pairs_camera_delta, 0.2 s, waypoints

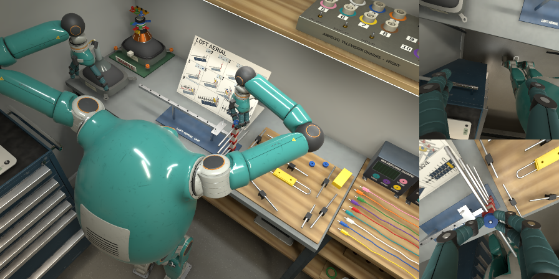R 109 -73 1305, -7 61 79, 47 71 -52, 15, tips 0 -16 145, 12 16 146, -12 17 146. L -453 -224 1228, -6 62 78, 89 39 -24, 126, tips 0 75 145, 12 -74 147, -12 -74 147. Base. Camera 1186, 6 -62 -78

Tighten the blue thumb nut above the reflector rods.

R: position x=+0 y=+0 z=+0 rotation rx=-0.7 ry=+6.9 rz=+8.8 grip=-15 thumb thumb_x=+0 thumb_y=+16 thumb_z=-7 index index_x=+0 index_y=-12 index_z=-4 middle middle_x=+0 middle_y=-15 middle_z=-6 | L: position x=+0 y=+0 z=+0 | base forward=+0 left=+0 turn_left=+0.0
